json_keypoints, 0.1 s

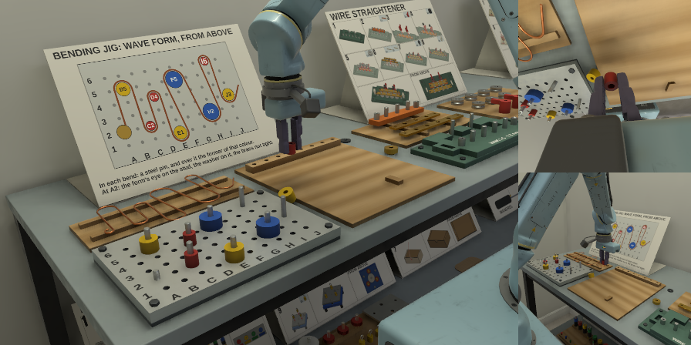R 509 87 87, -1 0 -100, 2 -100 0, 17. Camera -156 589 368, 78 -51 -37, -57 -82 -6
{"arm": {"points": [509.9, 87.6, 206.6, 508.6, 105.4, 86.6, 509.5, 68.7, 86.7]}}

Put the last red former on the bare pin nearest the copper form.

{"arm": {"points": [499.0, 136.5, 207.5, 497.8, 146.4, 87.5, 498.3, 126.4, 87.5]}}
